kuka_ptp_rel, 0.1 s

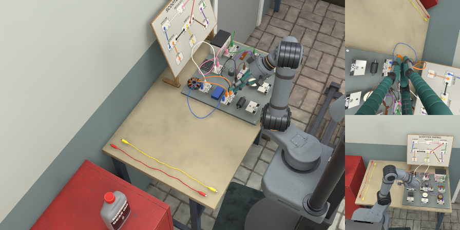R joints 20 52 9 133 27 73 -95, 451 -183 186, 56 37 -74, 29 75 59, 10. Torso joints 771. Base. Camera 2 911 1653, 34 -46 -82, -85 -52 -6

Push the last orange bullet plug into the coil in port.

PTP_REL {A1 2.98, A2 0.83, A3 1.21, A4 0.88, A5 -0.43, A6 -0.67, A7 -10.56}
GRIP(9.0)
